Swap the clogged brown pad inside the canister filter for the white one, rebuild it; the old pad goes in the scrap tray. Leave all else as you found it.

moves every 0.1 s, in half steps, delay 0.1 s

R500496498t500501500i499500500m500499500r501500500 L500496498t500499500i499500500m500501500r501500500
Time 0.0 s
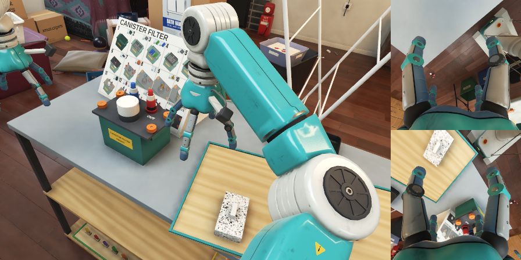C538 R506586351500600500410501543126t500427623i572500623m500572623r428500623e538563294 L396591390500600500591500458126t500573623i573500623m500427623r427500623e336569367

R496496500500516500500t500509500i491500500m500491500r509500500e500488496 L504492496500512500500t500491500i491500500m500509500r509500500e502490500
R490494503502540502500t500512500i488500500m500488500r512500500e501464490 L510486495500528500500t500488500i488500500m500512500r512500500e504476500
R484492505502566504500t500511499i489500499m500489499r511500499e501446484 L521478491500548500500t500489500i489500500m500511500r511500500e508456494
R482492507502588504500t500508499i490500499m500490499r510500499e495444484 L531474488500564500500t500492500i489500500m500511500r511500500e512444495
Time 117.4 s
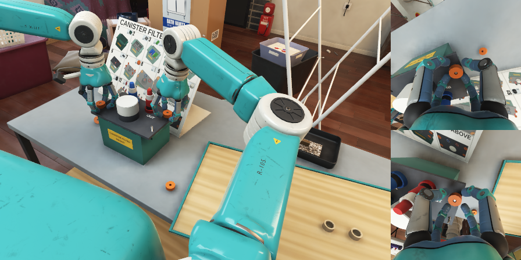C538 R486607397485599509545514412034t500476623i523500623m500524623r476500623e537568336 L437607406500600500401500516034t500523623i524500623m500476623r477500623e369542388

R496500500498524504500t500505500i496500500m500495500r505500500 L498488500500524500500t500496500i495500500m500505500r505500500
R496500498496534504500m500495500e500492500 L498492498500534500500t500496500i495500500
R498498498492546504500t500505500i496500500m500495500r505500500 L500496498500548500500t500496500i495500500m500505500r505500500
R498496500490572505500t500501500i499500500m500499500r501500500 L500498498500574500500i496500499m500504499r504500499
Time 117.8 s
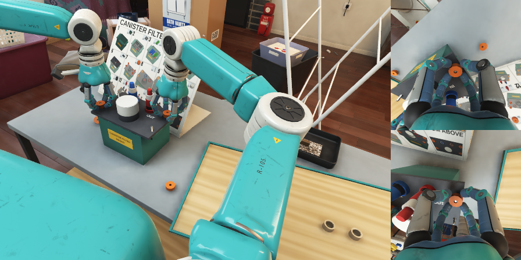C538 R486607397485598509520512403024t500481623i520500623m500519623r481500623e537567336 L437606406500600500409500541025t500519623i519500623m500481623r481500623e368543389

R498498498485596509500t500504498i494500498m500493497r506500497 L500498498498598500500t500494498i491500496m500509496r509500496
R500498498483606511500t500507497i490500496m500488495r511500495 L498498498498606500500t500499500i497500499m500503499r503500499
R500498498483608509500t500509496i487500494m500486493r513500494 L498498498500608500500t500496498i493500497m500507497r507500497
R498496498483608509500t500507497i490500496m500489495r510500496e498492502 L498496498500610500500t500493497i488500495m500511495r512500495
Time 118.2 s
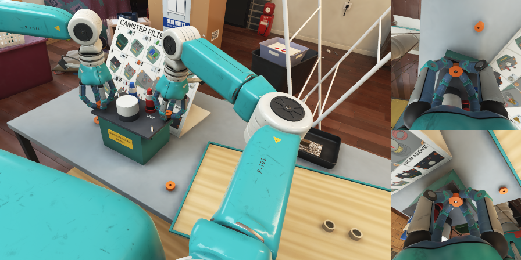C538 R486607397485598509446500416020t500483622i517500622m500517623r483500622e537567336 L437606406500600500464500593022t500517623i517500623m500482623r482500623e367547390

R498496498483608511500t500504498i493500497m500491496r508500497 L500498498500612500500t500492496i487500494m500513494r513500494e498514504
R498496498483608511500 L498496498500610500500r513500494
R498496498483608511500 L498496498498610500500
R498496498481608511500 L500498498498610500500
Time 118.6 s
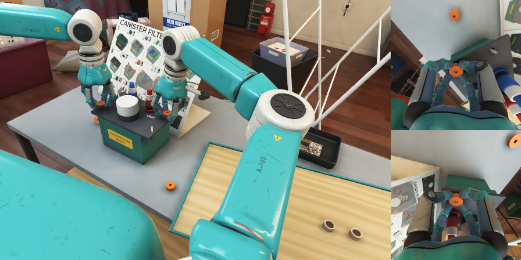C538 R486607398485598509402487483021t500483622i518500622m500517623r483500622e538566335 L437606407500600500546500589020t500517622i516500623m500483622r483500623e367550391

R498496498481608511500 L500496498500610500500
R498498498483608509500e500488498 L498496498500610500500
R498498498483608509500i492500496m500490495 L498496498498610500500
R498498498483610511500t500505498i490500495m500489494r509500496 L498496498498610500500e500508502
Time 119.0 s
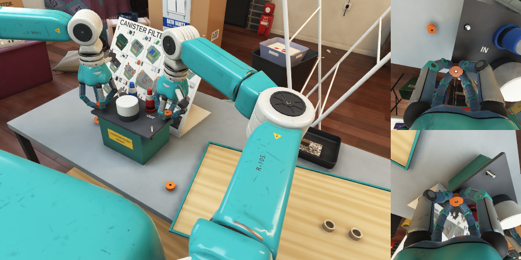C538 R486607398486599509423483562021t500483622i518500622m500517623r484500622e537564335 L437606407500600500597500526020t500517622i516500623m500483622r483500623e367553392

R498498498483610511500i492500496m500490495r507500497 L498498498500610500500
R498498498483608511500i490500496m500489495r508500497 L498496498500610500500
R496498498483608511500t500506498i489500495m500488494r509500496 L498496498498610500500
R498498498483608511500t500507497i488500494m500487493r510500496e500494500 L498498498498610500500
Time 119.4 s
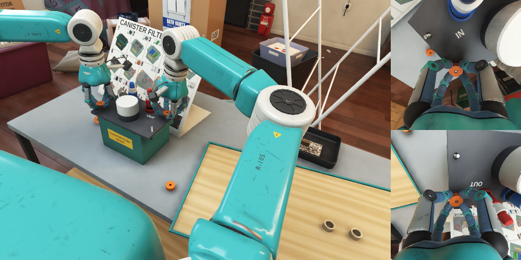C538 R486607397486599509495491599020t500483622i518500623m500517623r484500622e537563335 L437606407499600500584500446020t500517622i516500623m500483622r483500623e367556393

R498498498483608511500m500487494 L498496498500610500500
R498498500485608511500t500507497 L498496498500610500500
R498498500485608511500e500490498 L498498498498610500500e502508502
R496498500483610511500 L498498498498610500500
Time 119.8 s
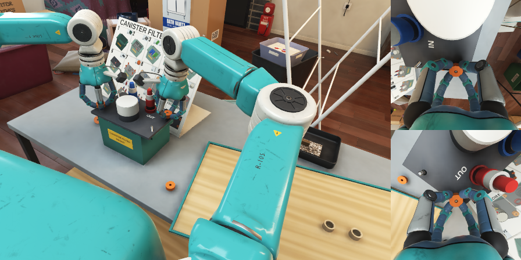C538 R486607397485599509570504571020t500483622i517500623m500516622r484500621e537561335 L437606407500600500516500401020t500517622i516500623m500483622r483500622e366558393

R496498500483608511500 L498498498500610500500
R498498500483608511500 L498496498500610500500
R498498500485608511500 L498496498500610500500
R498498500485608511500m500489495r509500496e502488496 L498498498500610500500
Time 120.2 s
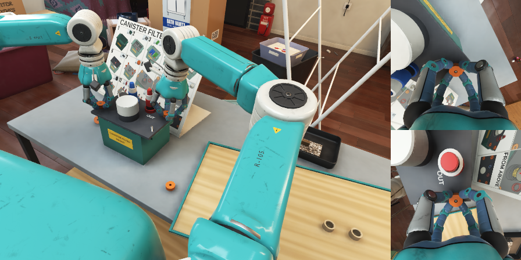C538 R486607397485599509599515496020t500483623i517500622m500516622r484500622e537560335 L437606407500600500437500422020t500517622i516500623m500483622r483500622e366561394

R498498500485602509500 L500498498500602500500
R498498500490564505500 L500496498498564500500
Ri490499495m500491496r508499497 L500496498500522500500
Rt500508496i489499495m500489495r510499496
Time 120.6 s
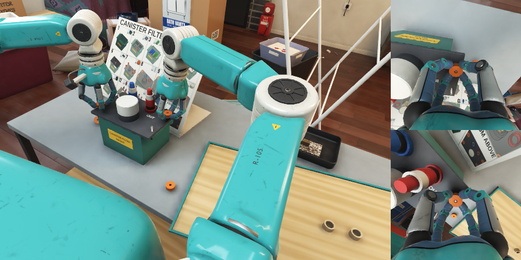C538 R486608397486599508584517449020t500483623i517500622m500516622r483500622e537558335 L437607406500600500408500461020t500517622i516500623m500483622r483500623e367562394

Ri489499495r510499496 L498496498500500500500
Ri489499495m500489496r510499496
R498498500502498500500t500506497i492499496m500492497r508499497 L500498498500498500500t500495498i491500496m500509497r510500496
R498498500504488500500t500502499i497500499m500497499r503500499 L500498498500488500500t500498499i497500499m500503499r503500499e498490498
R498498498506472498500t500499500i501500500m500501500r499500500 L498496498500472500500t500501500i501500500m500499500r499500500
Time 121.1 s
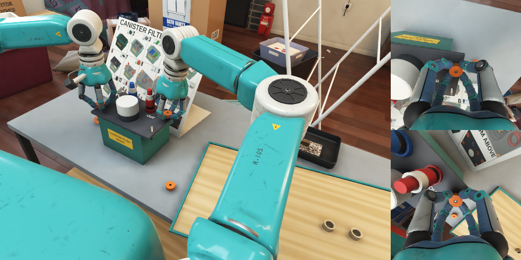C538 R486607397485599509586517452021t500483623i517500622m500517622r483500622e537558334 L437606406500600500409500458020t500517622i516500623m500483623r483500623e367561394

R498496498510438495500t500498500i502500500m500502500r498500500 L498498498500438500500t500502500i502500500m500498500r498500500
R500496498514404493500t500496500i503500500m500503500r496500500 L498498498500404500500t500503500i503500500m500497500r497500500
R500494498517390491500i503500500m500503500e502508500 L500498500502390500500t500504500i504500500m500496500r497500500
R502492498519388489500r497500500 L500496498502386500500
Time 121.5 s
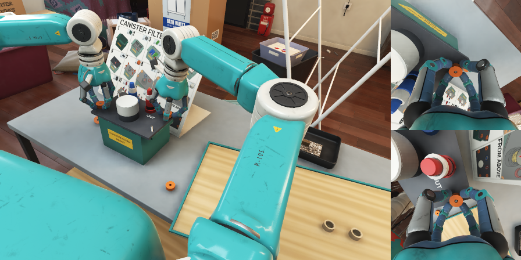C538 R486607397485598509598514514027t500479623i520500622m500520622r480500622e537560335 L437607407500600500452500412027t500520622i520500623m500480623r480500623e366560393

R500494498519388489500t500498500 L498496498500388500500i503500500r498500500
R500496498517388489500i501500500m500502500r498500500 L498496498500388500500t500501500r498500500
R500498498517388489500i502500501m500502501e502504500 L500498500502386500500t500501500i502500500m500499500r498500500
R500498500519388491500t500499501m500502501r498500501 L500498498502386500500t500502501m500499500
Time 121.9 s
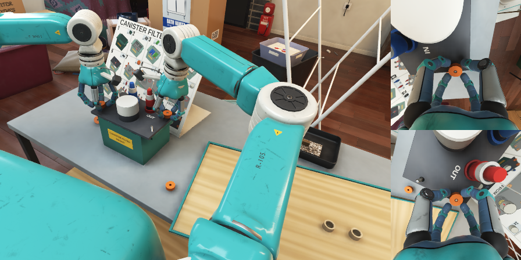C538 R486607397485599509553500585031t500477623i522500622m500522622r478500622e538562335 L437607407500600500536500407031t500522622i522500623m500478623r477500623e366558393

R500496498519388491500 L500496498500388500500m500499500e498484496
R500496498517388489500t500499500 L500496498500388500500i501500500
R498496498517388489500 L498496498502386500500
R498498498517388489500e498504502 L498498500502386500500
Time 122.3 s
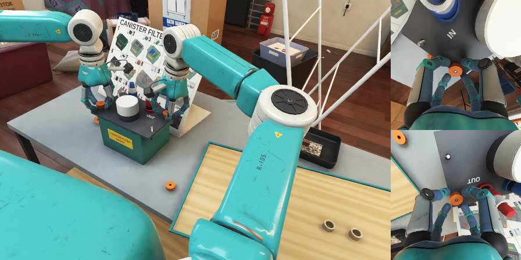C538 R486607397485598509471487595033t500476623i523500623m500523623r477500623e538564335 L437606406500600500594500466034t500524623i524500623m500477623r477500623e367555392

R500498498519388489500 L500498500502386500500
R500496500519390491500 L500496498502388500500
R500498498517388491500 L498496498500388500500
R500498498519388489500m500501500e500504502 L498496498500386498500
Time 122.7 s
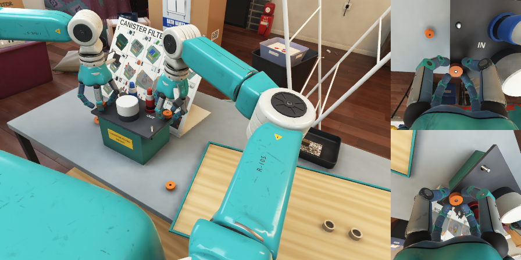C538 R486607397485598509409482539033t500476623i523500623m500523623r476500623e538565335 L437606406500600500587501549034t500524623i524500623m500477623r477500623e367553392

R498498498519388489500i501500500 L500498498502386500500e500482494
R500496498519388489500 L500498498502388500500
R500496498519388489500 L500496498502388500500
R498498498517388489500e500502498 L498498498500386500500
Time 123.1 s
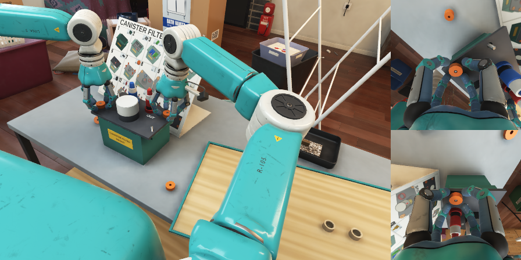C538 R486607397485598509411491455034t500476623i524500623m500524623r476500623e538566335 L437607406500600500519500598034t500524623i524500623m500477623r477500623e367549391

R498496500517388489500 L500496498500386500500
R498496498519388489500 L500496498502386500500
R500500498519386491500 L500498498502386500500
R500498498517388489500 L498498500500388500500
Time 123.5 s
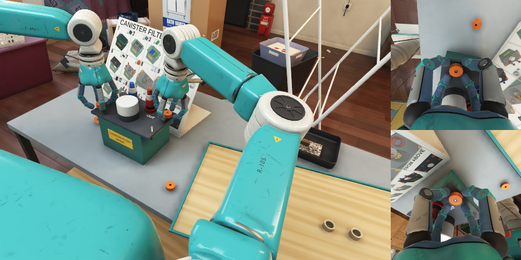C538 R486607397485598509476505403034t500476623i524500623m500524623r476500623e537567336 L437606406500600500437500578034t500524623i524500623m500477623r477500623e367546390

R500496498517388489500e498498502 L498498498500388500500
R498496498517394491500 L498496498502394500500e505478490
R500496498512436495500 L500496498502434500500
R500496498504478498500
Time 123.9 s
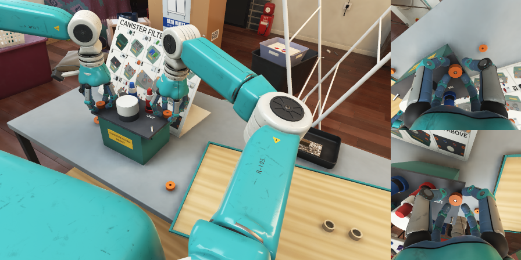C538 R486607397485598509545515412034t500476623i524500623m500524623r476500623e537567336 L437606406500600501402500519034t500524623i524500623m500477623r477500623e368542388

hold
L498498500500500500500
hold
R498496498500502500500t500504500i496500500m500496500r505500500 L498496498500502500500t500495500i496500500m500504500r504500500
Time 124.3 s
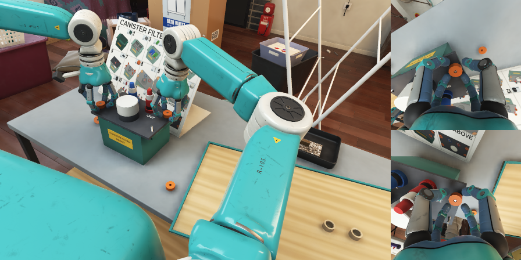C538 R486607397485598508546515413034t500476623i524500623m500524623r476500623e537567336 L437606406500600500401500517034t500524623i524500623m500477623r477500623e368542388

R498500500500512500500t500505500i495500500m500495500 L498498498500510500500t500494500m500505500r505500500
R498504502498522502500t500505500i495500500m500495500r506500500 L498500498500522500500t500494500i495500500r505500500
R498502500494534504500t500501500i498500500m500499500r502500500 L498498498500534500500i495500500m500504500r504500500
R498498498492546506500t500504498i493500497m500494497r507500497 L500498500498548500500t500496498i495500498m500505498r505500498
